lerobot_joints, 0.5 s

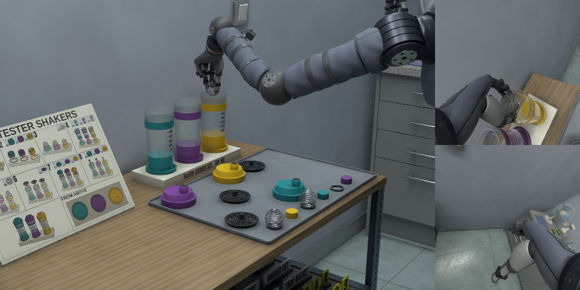R joints 100 19 -71 88 -116 98 -116, 589 -30 449, 0 0 -100, 100 0 0, 96, tips 15 -12 123, 21 106 124, 4 106 125, -13 107 122, -28 104 102. L joints 45 48 -6 67 44 -77 -4, 622 559 237, 0 0 -100, -98 -17 0, 40, tips 15 -20 124, 24 -75 125, 6 -75 125, -10 -43 55, -22 -41 51. Torso joints 780. Base. Camera -1439 1007 738, 93 -21 -31, -22 -98 0
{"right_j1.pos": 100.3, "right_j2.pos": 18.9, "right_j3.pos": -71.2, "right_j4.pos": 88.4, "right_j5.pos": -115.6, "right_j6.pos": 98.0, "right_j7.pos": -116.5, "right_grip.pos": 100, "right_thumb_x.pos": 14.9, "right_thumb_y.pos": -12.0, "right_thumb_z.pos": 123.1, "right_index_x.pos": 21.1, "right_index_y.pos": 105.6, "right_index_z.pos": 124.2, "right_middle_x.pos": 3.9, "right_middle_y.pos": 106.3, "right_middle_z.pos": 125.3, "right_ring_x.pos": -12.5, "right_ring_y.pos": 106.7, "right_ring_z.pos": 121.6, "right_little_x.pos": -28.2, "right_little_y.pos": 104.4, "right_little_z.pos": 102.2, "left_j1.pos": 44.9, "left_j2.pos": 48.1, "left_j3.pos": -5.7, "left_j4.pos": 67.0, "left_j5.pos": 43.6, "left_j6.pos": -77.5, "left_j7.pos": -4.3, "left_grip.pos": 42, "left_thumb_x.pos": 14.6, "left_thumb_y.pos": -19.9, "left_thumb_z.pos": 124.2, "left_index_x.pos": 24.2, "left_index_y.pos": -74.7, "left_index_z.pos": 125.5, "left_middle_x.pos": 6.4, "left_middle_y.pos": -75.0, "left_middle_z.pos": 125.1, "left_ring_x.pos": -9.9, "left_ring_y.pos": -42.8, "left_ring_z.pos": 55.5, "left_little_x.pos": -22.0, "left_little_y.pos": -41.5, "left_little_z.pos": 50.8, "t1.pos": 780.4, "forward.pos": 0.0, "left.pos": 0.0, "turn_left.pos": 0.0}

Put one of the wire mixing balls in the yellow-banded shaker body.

{"right_j1.pos": 100.3, "right_j2.pos": 18.9, "right_j3.pos": -71.2, "right_j4.pos": 88.4, "right_j5.pos": -115.6, "right_j6.pos": 98.0, "right_j7.pos": -116.5, "right_grip.pos": 100, "right_thumb_x.pos": 14.9, "right_thumb_y.pos": -12.0, "right_thumb_z.pos": 123.1, "right_index_x.pos": 21.1, "right_index_y.pos": 105.6, "right_index_z.pos": 124.3, "right_middle_x.pos": 3.9, "right_middle_y.pos": 106.3, "right_middle_z.pos": 125.3, "right_ring_x.pos": -12.6, "right_ring_y.pos": 106.7, "right_ring_z.pos": 121.6, "right_little_x.pos": -28.2, "right_little_y.pos": 104.3, "right_little_z.pos": 102.2, "left_j1.pos": 43.7, "left_j2.pos": 47.9, "left_j3.pos": -5.4, "left_j4.pos": 67.1, "left_j5.pos": 43.5, "left_j6.pos": -76.4, "left_j7.pos": -4.4, "left_grip.pos": 26, "left_thumb_x.pos": 15.3, "left_thumb_y.pos": -34.8, "left_thumb_z.pos": 121.2, "left_index_x.pos": 22.6, "left_index_y.pos": -67.5, "left_index_z.pos": 124.4, "left_middle_x.pos": 6.2, "left_middle_y.pos": -67.6, "left_middle_z.pos": 123.1, "left_ring_x.pos": -10.0, "left_ring_y.pos": -43.0, "left_ring_z.pos": 55.1, "left_little_x.pos": -21.7, "left_little_y.pos": -41.5, "left_little_z.pos": 50.8, "t1.pos": 780.4, "forward.pos": 0.0, "left.pos": 0.1, "turn_left.pos": 0.0}
